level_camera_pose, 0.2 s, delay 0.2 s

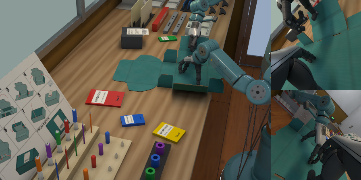R 277 791 1539, -7 98 -19, -31 -21 -93, 29, tips 16 16 107, 16 78 107, 6 43 75. L 258 864 1428, -2 100 2, 50 2 -86, 96, tips 15 10 123, 21 -106 124, 4 -107 125. Base. Camera 879, 0 55 84, 100 -1 0
R569698635493598481469479407029t500500500i500500500m500500500 L564716607498600502550502414096t500500500i500500500m500500500 B500500500

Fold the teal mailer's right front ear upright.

R593702634496598481481480404030 L565720606500600501550501414096t501497501i499499500m499496500
